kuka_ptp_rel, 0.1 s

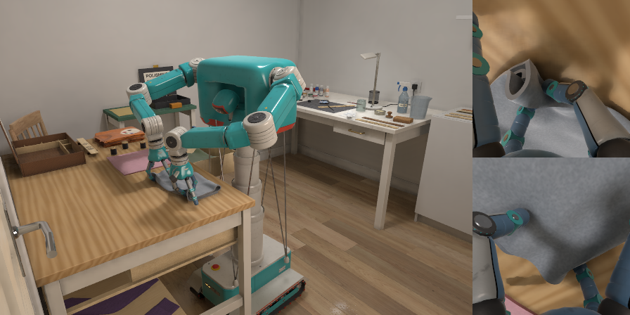R joints 72 27 -81 89 80 -79 80, 414 -64 817, -9 1 -100, 99 -8 -9, 62, tips 0 -36 123, 96 0 109, 0 39 123, -96 0 109. L joints 64 38 -72 91 -105 83 59, 451 149 818, -6 0 -100, 99 -10 -6, 5, tips 0 -4 120, 83 0 119, 0 -22 121, -75 0 121. Torso joints 452. Base. Camera 1067 1123 1383, -62 -70 -35, -74 67 -2

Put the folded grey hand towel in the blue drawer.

R: PTP_REL {A1 -0.03, A2 0.10, A3 0.00, A4 0.56, A5 -0.10, A6 -0.07, A7 0.45}
R: GRIP(54.4)
R: SET_thumb({thumb_x 0.0, thumb_y 1.4, thumb_z 0.4})
R: SET_middle({middle_x 0.0, middle_y -1.3, middle_z 0.0})
L: GRIP(0.0)
